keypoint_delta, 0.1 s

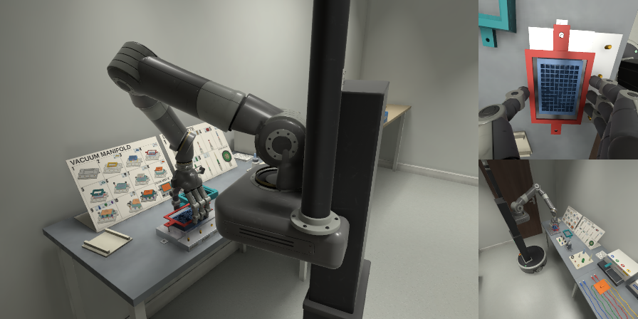R -205 594 1072, 0 100 0, 79 0 -61, 107, tips 0 -66 176, 30 64 178, 0 64 178, -30 64 178. Base. Camera 1467, 0 34 94, 100 1 0

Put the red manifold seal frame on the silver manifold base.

R500505501512501489488500506t500511501i500493500m500493500r500494500 B500500500
